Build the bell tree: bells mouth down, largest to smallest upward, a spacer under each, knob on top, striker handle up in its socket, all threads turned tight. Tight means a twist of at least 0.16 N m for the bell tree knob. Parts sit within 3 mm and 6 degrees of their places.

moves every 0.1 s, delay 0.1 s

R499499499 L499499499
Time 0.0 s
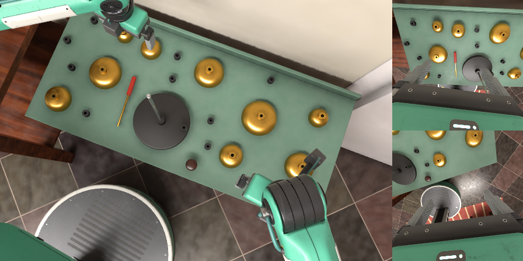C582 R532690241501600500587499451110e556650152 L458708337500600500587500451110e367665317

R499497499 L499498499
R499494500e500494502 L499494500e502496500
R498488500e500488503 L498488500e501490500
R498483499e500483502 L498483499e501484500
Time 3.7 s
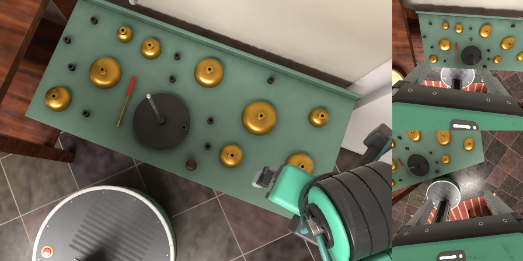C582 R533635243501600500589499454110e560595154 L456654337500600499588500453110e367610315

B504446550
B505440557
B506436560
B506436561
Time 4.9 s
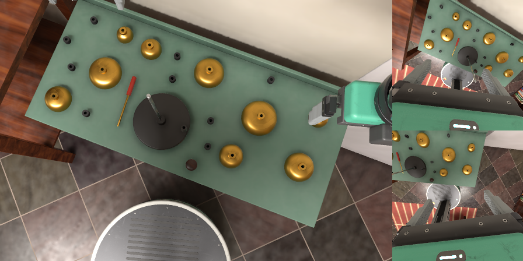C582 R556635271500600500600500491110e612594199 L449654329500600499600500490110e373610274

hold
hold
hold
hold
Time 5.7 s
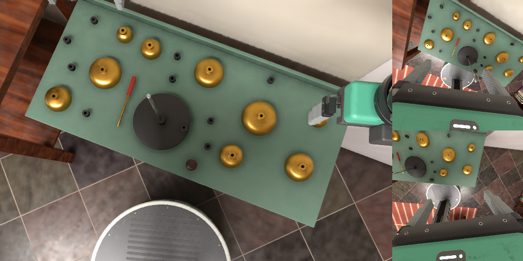C582 R556635271501600500600499491110e613595199 L449654329500600499600500490110e373610275

L483532508504499500460
L479541511507498500460
L475546513509497500474e478520496
L474549514511497500500e478520495
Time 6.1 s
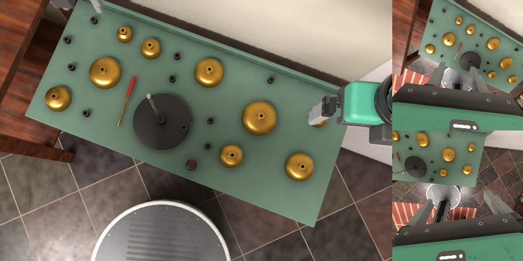C582 R556635271501600500600500491110e613595199 L443666332500600504600501492042e368616274

L475548514511497500500e480521495
L476548514511497500500e480523494
L475548514512497500500e483523495
L475548514512497500500e485524495
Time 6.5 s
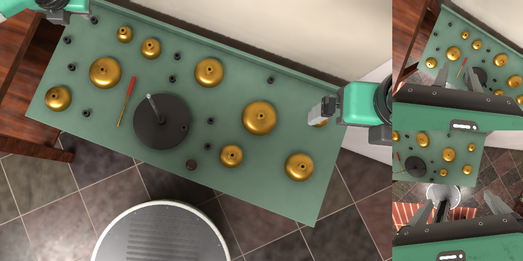C582 R555635271501600500600499491110e613595199 L433687339499598520600502496036e359624272

L475547514511498500500e487523495
L475548514511497500500
L475548514512497499500
L475549513512497500500
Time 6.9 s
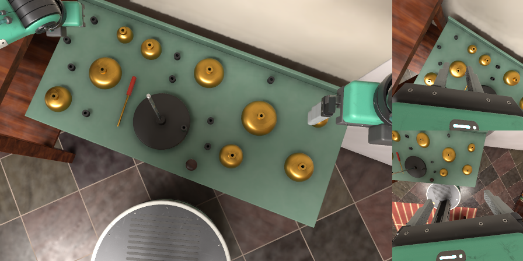C582 R555635271501600500600499491110e613595199 L423707345498594535600502501036e352634269

L475547514512497500500e495527496
L476547514512497500500e498525497
L475548514512497500500
L475548514511497500500
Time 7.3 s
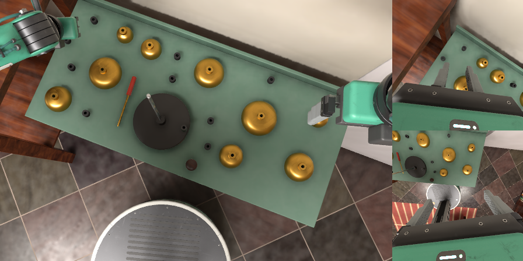C582 R555635271501600500600499491110e613595199 L413728351496587550600501506036e349645267

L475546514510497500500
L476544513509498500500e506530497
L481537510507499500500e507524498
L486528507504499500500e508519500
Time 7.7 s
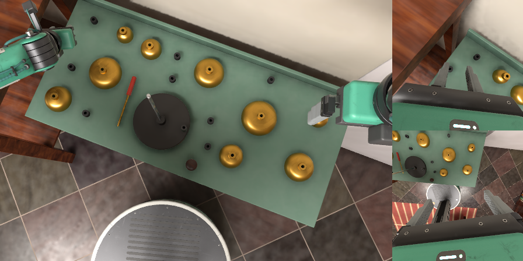C582 R555635271501600500600499491110e613595199 L402748357494579561600500509036e349658265

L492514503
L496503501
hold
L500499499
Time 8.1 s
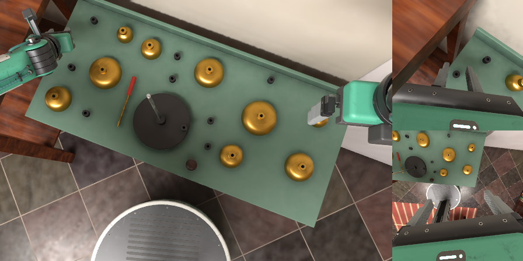C582 R555635271501600500600499491110e613595199 L399756359493577564599500510036e351662265

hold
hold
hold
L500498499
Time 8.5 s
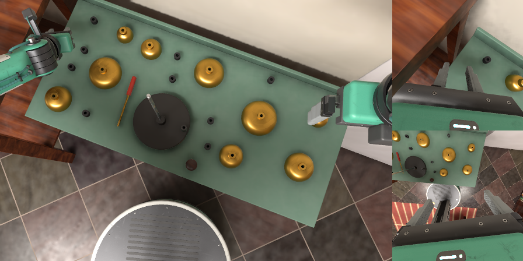C582 R555635271501600500600499491110e613595199 L399756359493577564599500510036e351662265

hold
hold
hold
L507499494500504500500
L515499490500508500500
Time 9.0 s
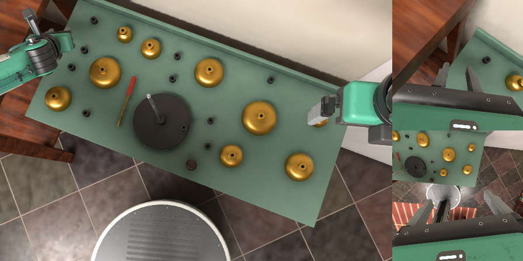C582 R555635271501600500600499491110e613595199 L399755359493577564599500510036e351662265

L522499486500512500500
L524499485500514500500
L524499485500514500500e500497501
L521499487500511500500e502497502
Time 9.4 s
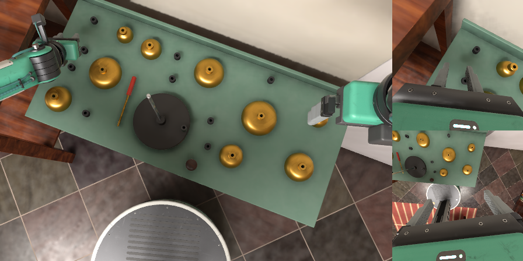C582 R555635271501600500600499491110e613595199 L407755354503577564600500495036e349662264

L513499492500507500500e503499502
Le502500501
hold
hold
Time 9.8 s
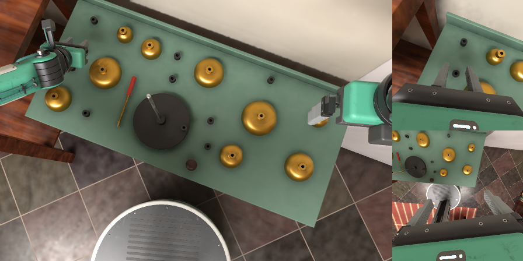C582 R555635271501600500600499491110e613595199 L413755351510577563599500484036e349661264

hold
hold
L500509499
L501518500
L502523500
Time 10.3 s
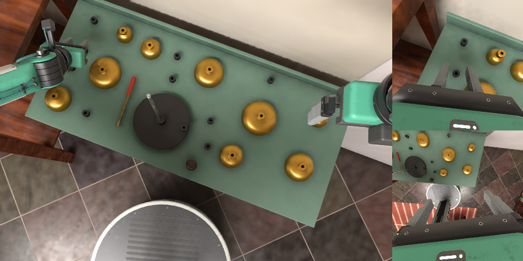C582 R555635271501600500600499491110e613595199 L412757351510577563599500484036e350662264

L501521500e511514502
L500518499e510512502
L499515498e508510501
L499508499
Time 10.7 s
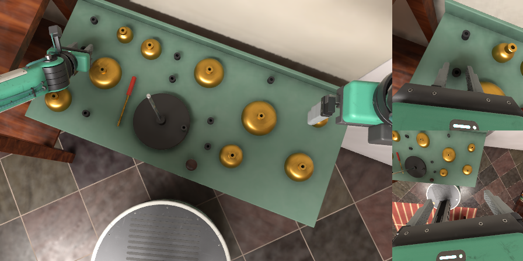C582 R555635271501600500600499491110e613595199 L413766351510577563599500484036e353668265

hold
L500499499
hold
L500499499500500500464
hold
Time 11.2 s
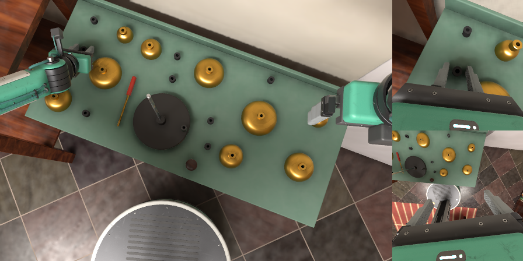C582 R555635271501600500600499491110e613595199 L413768351510577563599500484036e354669264

hold
hold
L500497499
L500489499
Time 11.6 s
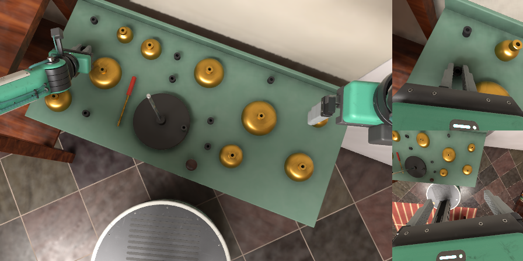C582 R555635271501600500600499491110e613595199 L413768351510577563599500484019e354669264

L500478498
L505466494500501499500
L510457490500503499500e488474501
L518453483500508500500e488470501
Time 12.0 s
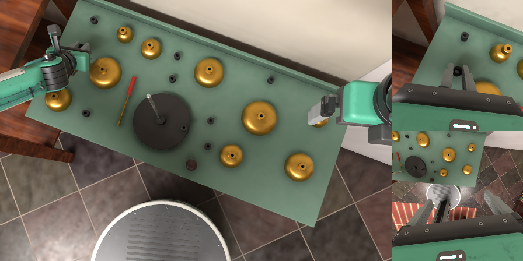C582 R555635271501600500600499491110e613595199 L414760351511577563599500483019e351665264

L523454478500513500500e488468500
L526457475500516500500e489470499
L528456475500517500500e492469500
L528457474500517500500e494469500
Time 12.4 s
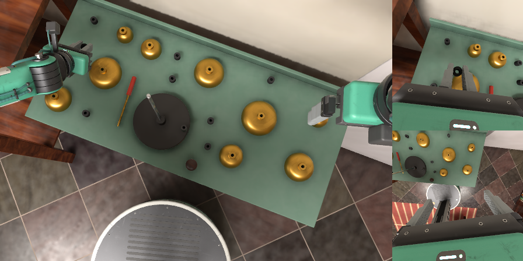C582 R555635271501600500600499491110e613595199 L423741343521576561595500468019e345652263

L529457474500517500500e497467501
L528457473500517500500
L528456473499518500500
L528457473499518500500
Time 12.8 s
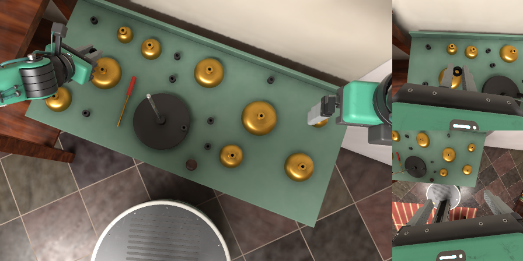C582 R555635271501600500600499491110e613595199 L435723332535576555584500446019e342639263

L529456473500517500500e505462501
L529456473500517500500e508461501
L528456473500517500500e510460500
L528456473500517500500e511461499
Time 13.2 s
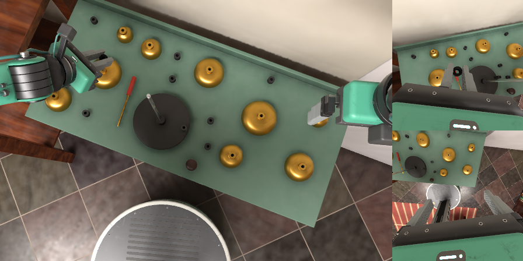C582 R555635271501600500600499491110e613595199 L446706321547576544568500427019e343624262

L527457473499517500500e510466498
L528458471499517500500e511473499
L530464469500516500500e511481501
L532474468500513500500e515486505
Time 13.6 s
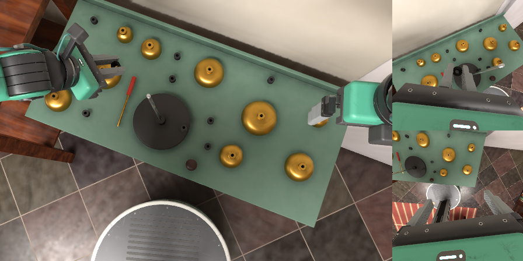C582 R555635271501600500600499491110e613595199 L458688310556577531549500413019e347609261

L533485468500509500500e518489508
L528495472500505499500e520493509
L521501478
L511502488
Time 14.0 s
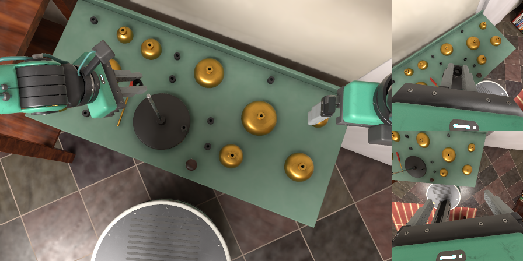C582 R556635271501600500600499491110e613595199 L471681297560577523536500407019e354604264

L503500495
hold
hold
hold
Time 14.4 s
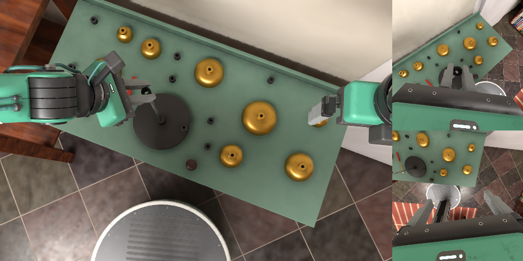C582 R556635271501600500600499491110e613595199 L474681295560576523536500407019e356603265

hold
L500502499
L500505499
L500506499
L500506499
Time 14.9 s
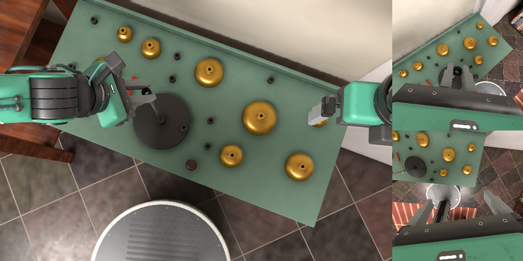C582 R556635271501600500600499491110e613595199 L474682295560576523536500407019e356604265

L500506498
L499506498
hold
L499501499
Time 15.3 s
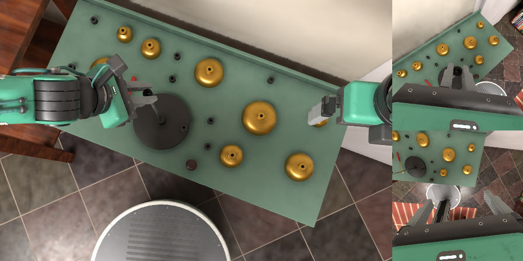C582 R556635271501600500600499491110e613595199 L474685294560576523536500407019e357606266

hold
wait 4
L498499498
hold
hold
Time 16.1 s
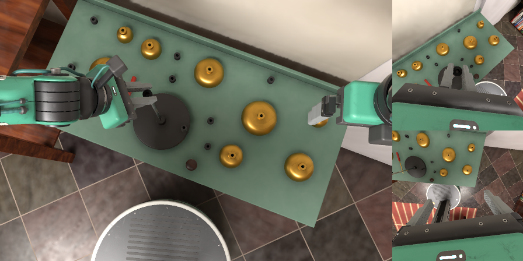C582 R556635271501600500600499491110e613595199 L474686294560576523536500407019e357606266

hold
L499509499
L499520499
L499534499e506522510
L499544499500500500500
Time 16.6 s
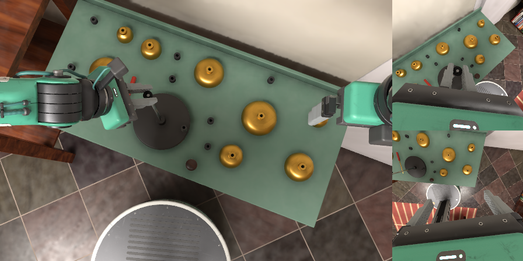C582 R556635271501600500600499491110e613595199 L474689294560576523536500407019e357609267

L499551499
L499555499
L499555499
L499556499e505548506
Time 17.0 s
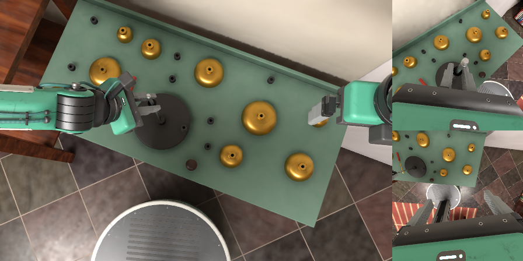C582 R556635271501600500600499491110e613595199 L474710294560577523535500406018e359625272

L499556499e508545504
L499555499e507546501
L499556499
L499553499
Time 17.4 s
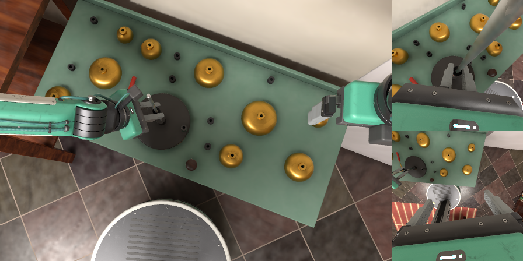C582 R556635271501600500600499491110e613595199 L474734294560577523536500407018e361645274

L499544499
L499534499
L499523499
L499514499
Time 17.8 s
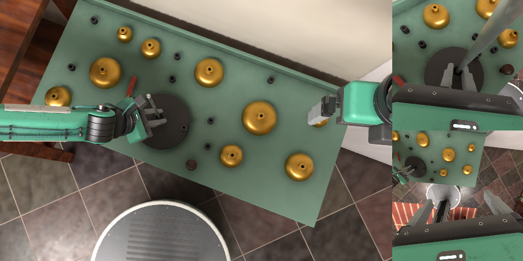C582 R556635271501600500600499491110e613595199 L474754294560576523535500407018e363661271

L499506499
hold
hold
hold
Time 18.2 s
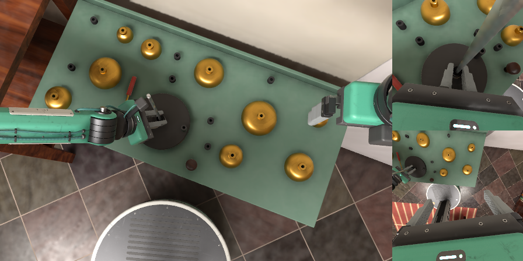C582 R556635271501600500600499491110e613595199 L474757294561576523536500407018e363665271

hold
R497500499500500502500
R493501499500500504500
R488502498500500508500
R483503497500501511500e502503498
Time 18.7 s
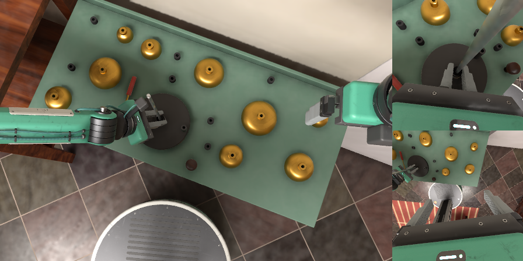C582 R554636271497600500599503491110e613596199 L474757294561576523536500407018e363665271

R478503497500502515500e503504497
R474501497500502518500e504507497
R470500498500503521500e506511496
R468497498500505524500e506512495
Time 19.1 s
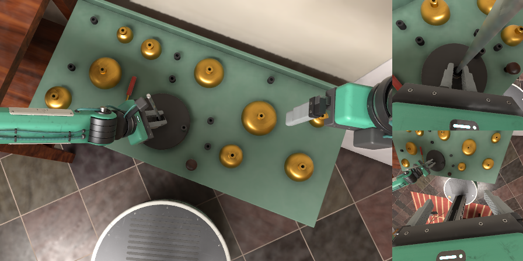C582 R545637270474597500596526488110e615598197 L474757294561576523536500407018e363665271

R465492498499507527500e507514494
R464485499499508530500e508515492
R466479502498510532500e508516492
R469472506497513535500e509518490
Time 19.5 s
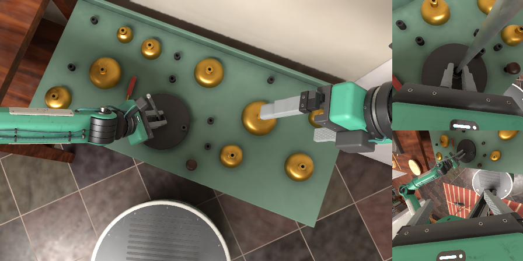C582 R530633270439579504577561479110e618603194 L474757294561576523536500407018e363665271

R474467509495516537500e509520489
R482462514493519538500e509520487
R493459520492522539500e508521486
R505459525490525539500e508522484
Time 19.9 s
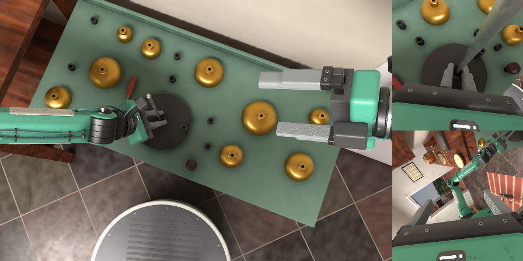C582 R521620275410539518530587460110e621611189 L474757294560576523536500407018e363664271

R518462530486527539500e508523483
R532469534483529539500e507523482
R544481536481530538500e506522481
R555495535477531536500
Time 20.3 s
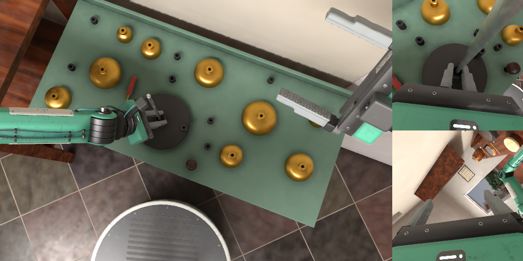C582 R531605288414495551463574444110e624620182 L474757294560576523536500407018e363664271

R562511533474532535500
R567527527471532533500
R566545518467530531500
R563558507465529529500
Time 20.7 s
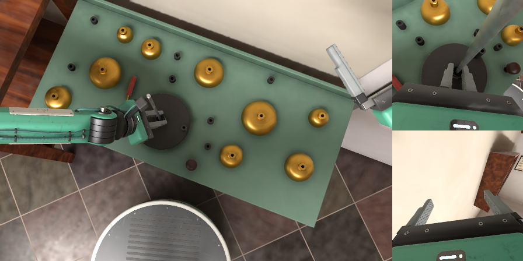C582 R557613301451488586414521454110e626630173 L474757294560576523536500407018e363664271

R555572494462526527500
R545582483460524527500
R531583475458521529500
R517576473459519533500
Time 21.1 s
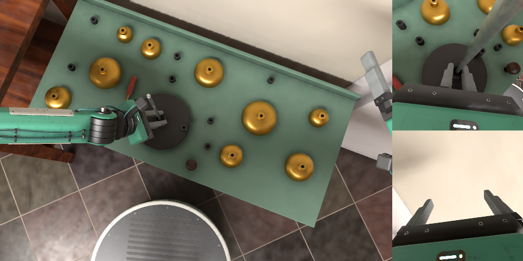C582 R579644299482527595406467492110e626639163 L474757294560576523536500407018e363664271

R505565473461517535500
R497557471462517534500
R491549467463516531500
R487540464465515528500
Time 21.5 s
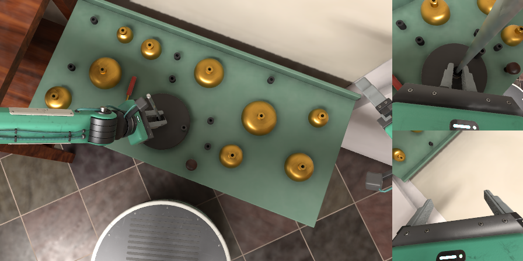C582 R581671287480566572436435542110e626640160 L474757294560576523536500407018e363664271

R483533462466514526500
R481525463468513524500
R481518464469511521500
R482512466471510519500
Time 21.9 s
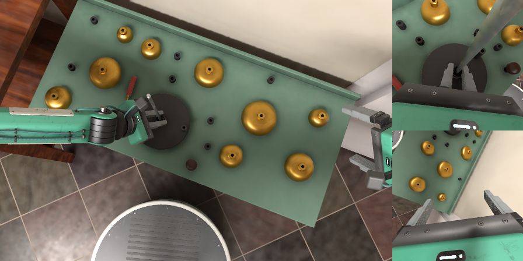C582 R574684272462583541473448581110e626640161 L474757294560576523536500407018e363664271

R482506468474508516500
R484502472477506514500
R486499475480505512500
R488498479482504510500
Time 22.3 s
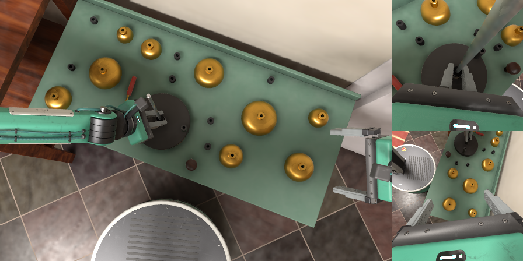C582 R568687259446583515492477597110e626639162 L474757294560576523536500407018e363664271

R490497482485503509500
R492496486488502507500
R494496489492502505500
R495497493495501502500
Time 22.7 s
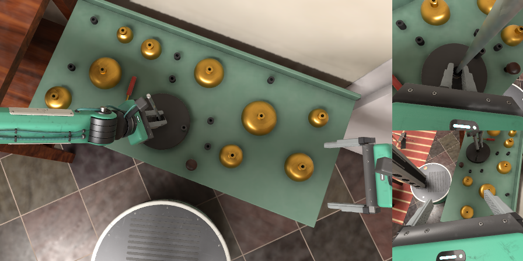C582 R564686252437578501498497600110e626639162 L474757294560576523536500407018e363664271

R497499496497500501500
hold
R499499500500500500500
hold
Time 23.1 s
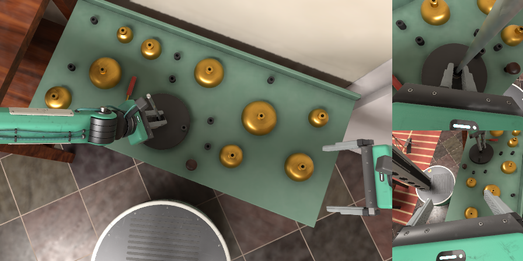C582 R563686251436576499499500600110e626639162 L474757294560576523536500407018e363664271

hold
R499499499
hold
R498498498
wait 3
